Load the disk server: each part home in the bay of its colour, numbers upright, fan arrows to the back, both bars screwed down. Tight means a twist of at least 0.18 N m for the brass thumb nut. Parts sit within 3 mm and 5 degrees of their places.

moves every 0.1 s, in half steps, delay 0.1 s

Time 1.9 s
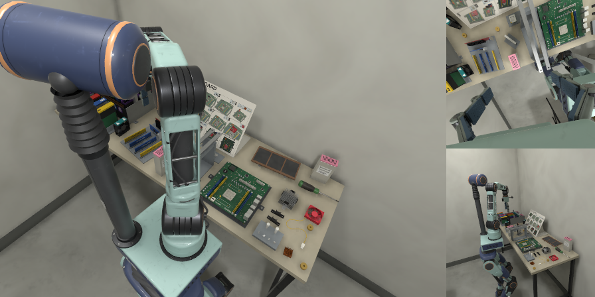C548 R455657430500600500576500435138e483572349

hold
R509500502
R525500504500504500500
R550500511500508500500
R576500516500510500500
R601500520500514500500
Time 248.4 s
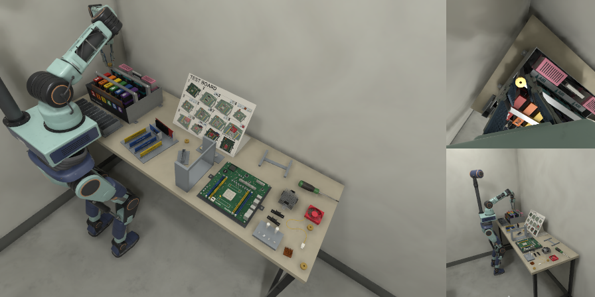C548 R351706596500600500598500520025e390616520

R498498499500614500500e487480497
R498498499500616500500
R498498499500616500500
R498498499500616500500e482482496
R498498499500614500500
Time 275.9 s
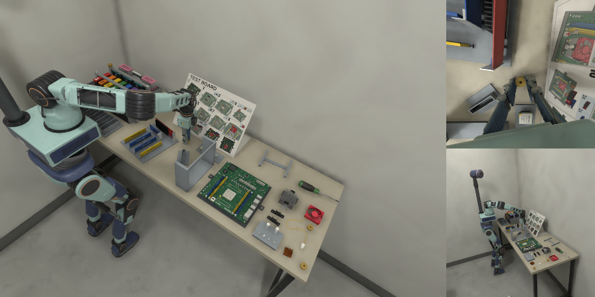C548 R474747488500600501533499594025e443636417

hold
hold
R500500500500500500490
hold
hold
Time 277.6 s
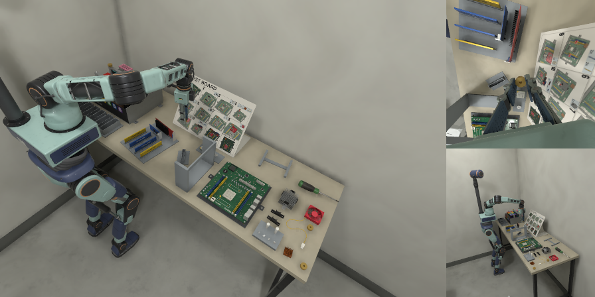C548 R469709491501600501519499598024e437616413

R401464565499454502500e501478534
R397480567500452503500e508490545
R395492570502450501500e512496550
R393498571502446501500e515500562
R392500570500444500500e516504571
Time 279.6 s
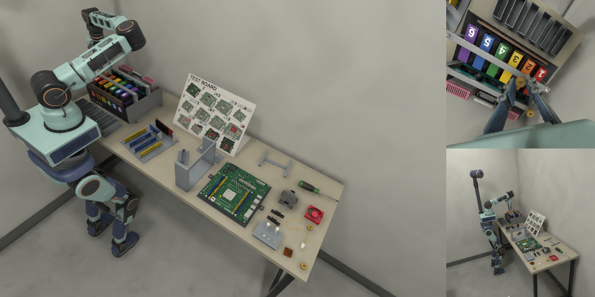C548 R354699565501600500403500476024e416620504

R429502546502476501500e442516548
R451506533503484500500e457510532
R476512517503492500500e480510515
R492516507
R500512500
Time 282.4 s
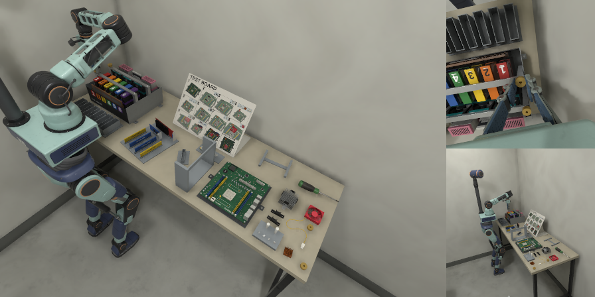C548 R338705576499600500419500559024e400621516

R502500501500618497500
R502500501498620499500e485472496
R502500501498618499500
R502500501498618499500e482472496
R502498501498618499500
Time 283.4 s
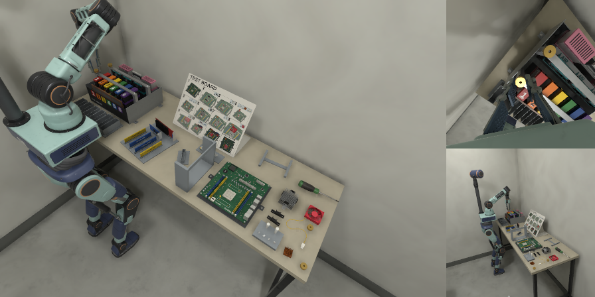C548 R338706576500600500596500528024e391605514

R502498501500618500500
R502498501500616500500e472474493
R500498503500618500500
R500498503500616500500e471476495
R500498503500618500500
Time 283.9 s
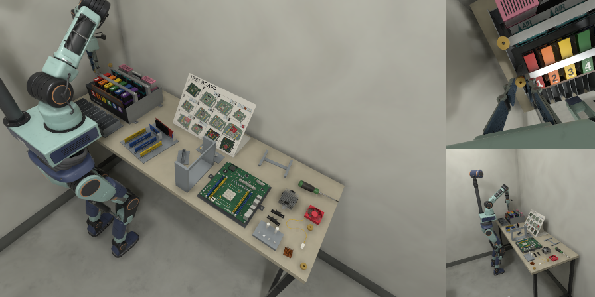C548 R338706576500600500567500426024e384598512

R500498503500616500500
R500498503500616500500e465480493
R500498503500616500500
R499498504498598499500
R499498504498574499500e478490498
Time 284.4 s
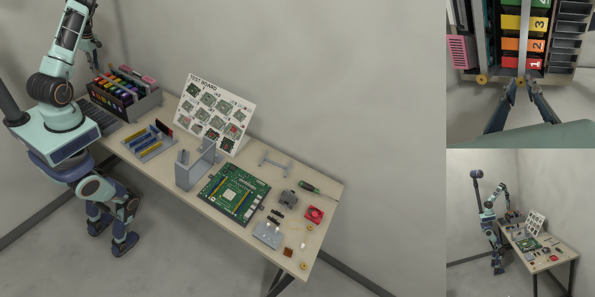C548 R338706576499600500463500407024e375591510

R499498504500542500500
R499498504502514501500
hold
hold
R500500500500500500500
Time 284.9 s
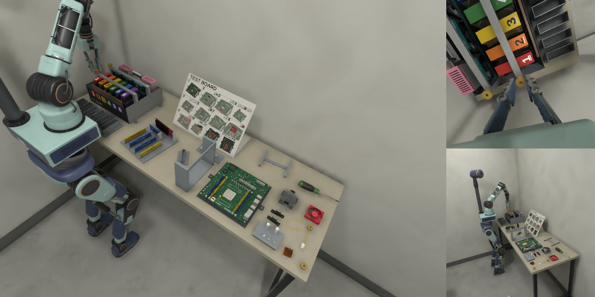C548 R338706576500600499433499426024e372590510

hold
hold
hold
R500500500500498500511
hold
R500500500500500500500
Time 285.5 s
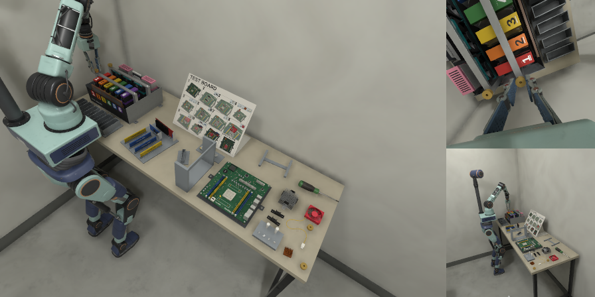C548 R338706576500600500433500426027e372590509

hold
R500500500500498500500
R499500502500476500500
R500500503500446500500
R500500503500418500500
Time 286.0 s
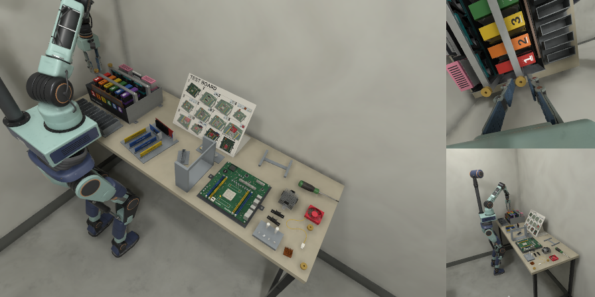C548 R338706576500600500443500418035e372590510

R500500500502398501500e535518504
R500500500502388501500
R501500498500386500500e537524508
R500500500500384500500
R500500500500386500500
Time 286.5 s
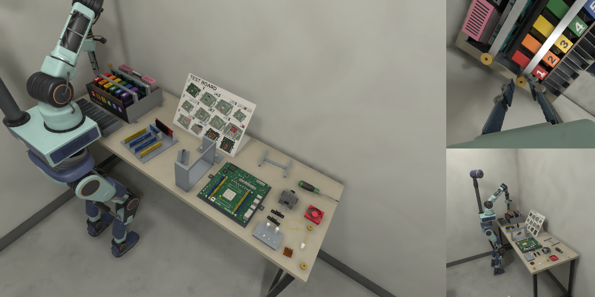C548 R338705576500600500539500408035e380595511

R500500500500386500500e529528508
R499500502500386500500
R502502501500386500500e529530508
R500500500500384500500
R501500498500384500500e526528505
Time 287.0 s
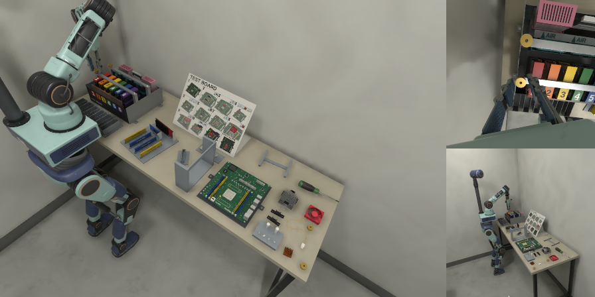C548 R338705576500600500600500492035e388602513

R500500500500388500500
R498502499500384500500e523530506
R498502499500386500500
R501502498500384500500e521532506
R500500500500386500500
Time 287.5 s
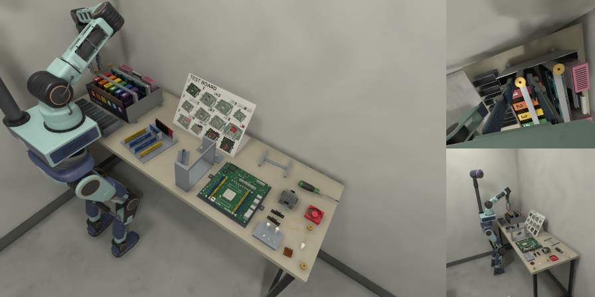C548 R338706576500600500553500585035e395610515

R500500500500386500500
R499500502500388500500e515528504
R500500500500386500500
R500500500500386500500e513526503
R498500499500384500500
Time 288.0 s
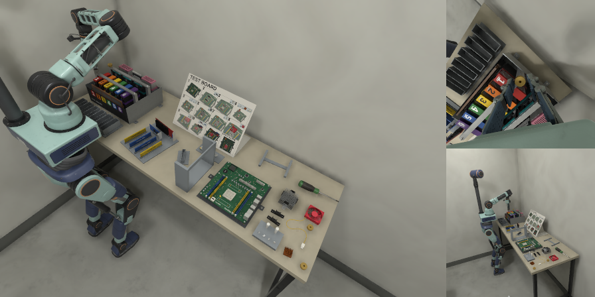C548 R338705576500600500450500586035e399617516

R500502500500386500500e510526503
R500500500502384501500
R500500500500388500500e509522502
R500500500500400500500
R500502500500422500486
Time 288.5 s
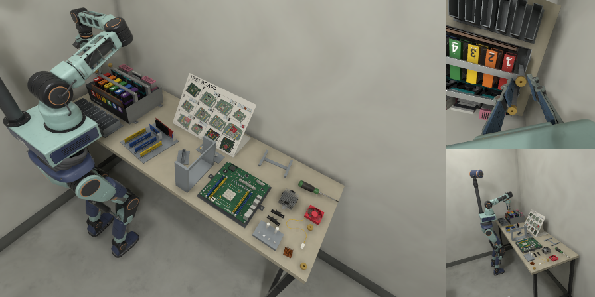C548 R338705576500600500400500497035e401624517

R500500500500454500500
R498500499500482500500
hold
R502500501500504500494
R502500501500526500500e502506501
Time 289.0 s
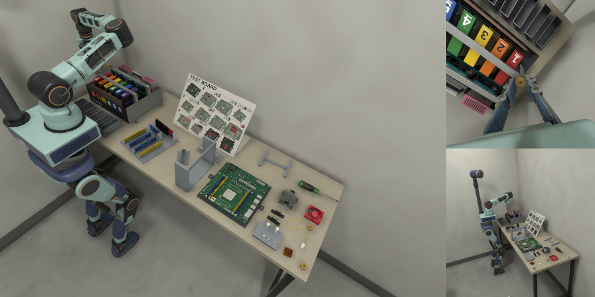C548 R338706576500600500405500468025e402625517

R502500501500552500500
R502500501500580500500
R502500501500604500500e494480498
R502500501500612500500
R502500501500614500500e492478497
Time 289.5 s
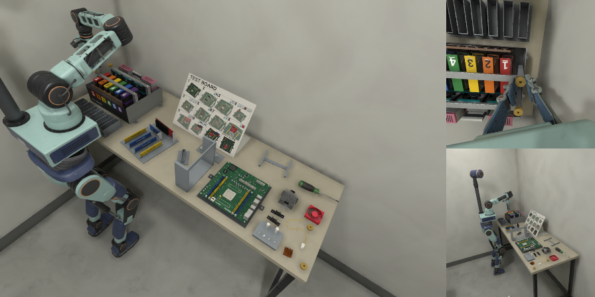C548 R338706576500600500407500536024e401623517

R502500501498614499500
R502500501498614499500e487476497
R502500501498614499500
R500500503498612499500e485472496
R500500503500614497500e484476498
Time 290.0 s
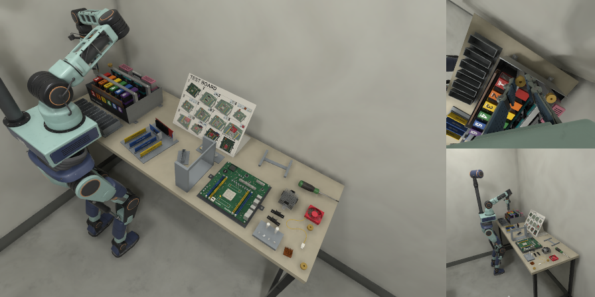C548 R338706576499600500489500599024e399616516

R500500503500616497500
R500500503500616500500
R500500503500614500500e484472495
R500500503500614500500
R500500503500614500500e478474496
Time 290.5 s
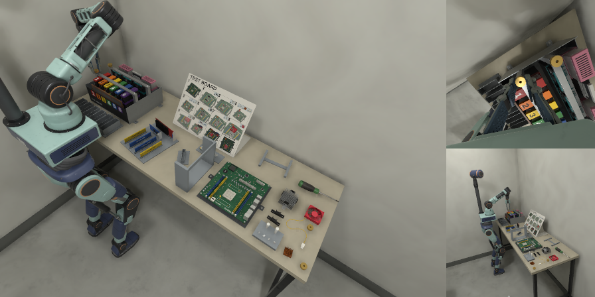C548 R338706576500600500583500556024e394609514

R500500503500614500500
R500500503500614500500e477472494
R500498503500614500500
R500498503500618500500e474474495
R500498503500616497500
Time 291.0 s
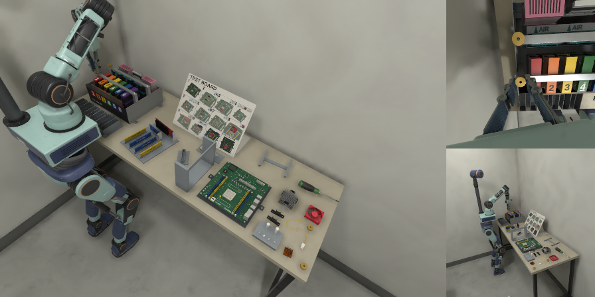C548 R338706576500600500588500453024e388601513

R500498503500616500500
R502498504500616500500e468474493
R500498503500616497500
R500498503500616497500e467478494
R500498503501614498500
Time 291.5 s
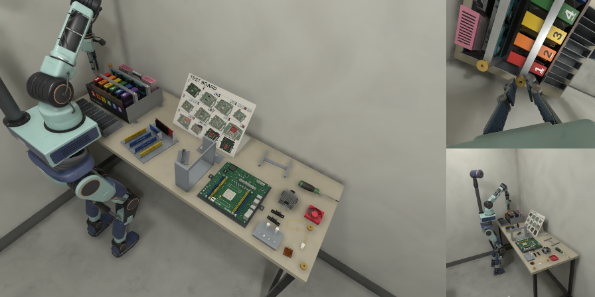C548 R338706576500600500498499400024e379594511

R502498504500598500500
R502498504500580500500
R500498503501546498500
R500498503501518498500
hold
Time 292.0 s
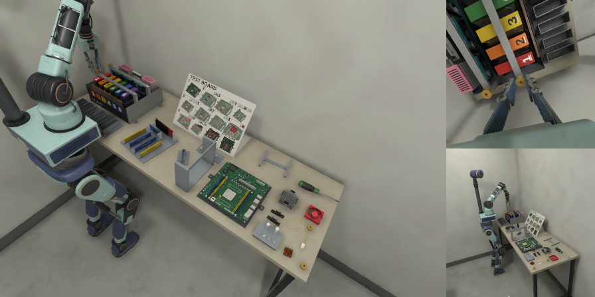C548 R338706576500600500434500425024e372590510

hold
R500498503500498500511
hold
hold
hold
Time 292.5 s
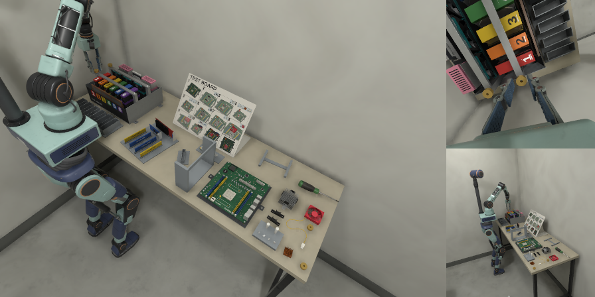C548 R338706576500600500433499425036e372590510

R500500500500490500500
R500500500500462500500e516508502
R501502498500432500500
R501502498500406500500
R500500500500392500500e535520507
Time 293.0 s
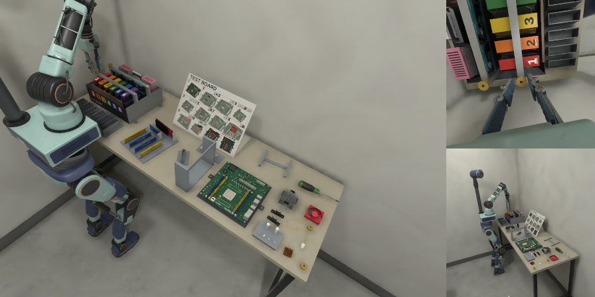C548 R338706576500600500465500406036e374592510

R500500500500388500500
R502500501502384501500
R500500500502386501500e533526506
R500500500500384500500
R500500500500386500500e531530509
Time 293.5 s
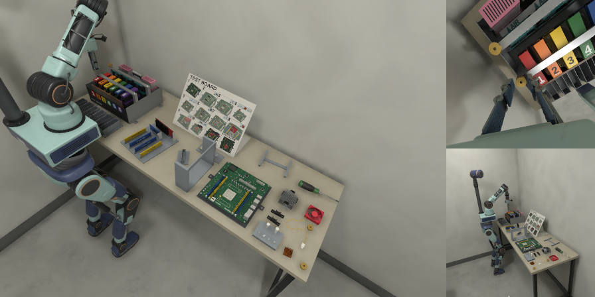C548 R338706576500600500566500425036e383597512

R500500500500386500500
R500502500500386500500
R500502500500386500500e525530507
R500500500500386500500
R500500500500384500500e523532506
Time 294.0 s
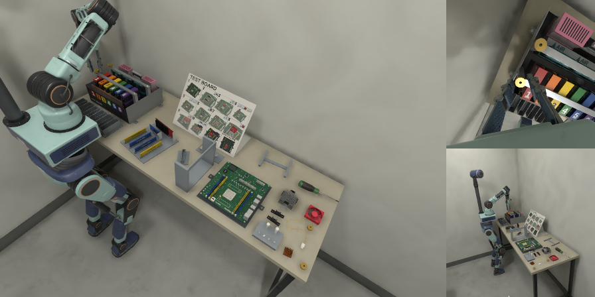C548 R338706576500600500597500524036e391605514

R498500499500386500500
R500502500500386500500e519528505
R500500500500388500500
R500500500500384500500e516528505
R500500500500386500500
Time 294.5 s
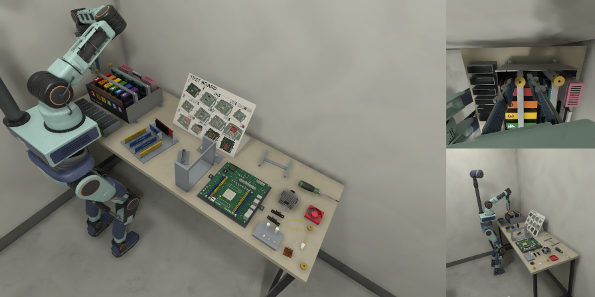C548 R338706576500600500524500597036e396613515

R500502500500384500500e515530504
R500500500502384501500
R500500500500386500500e513526503
R500500500500386500500
R500502500500386500500e508522503
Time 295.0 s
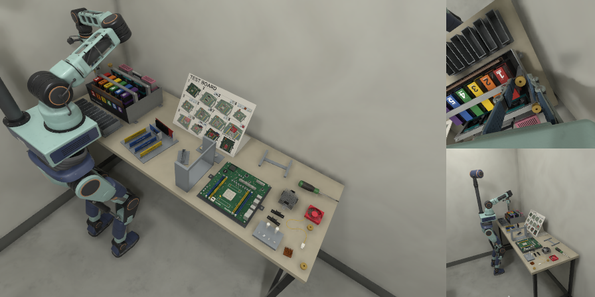C548 R338706576500600500425500566036e400620516

R500502500502384501500
R500500500500394500500e509524502
R498500499500410500500
R498500499500436500485
R500500500500468500500
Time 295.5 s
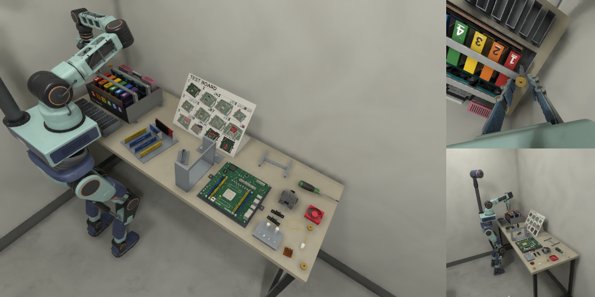C548 R338706576500600500403500477036e402626517

R500500500500490500500
hold
hold
R502500501500502500494
R502500501500512500500
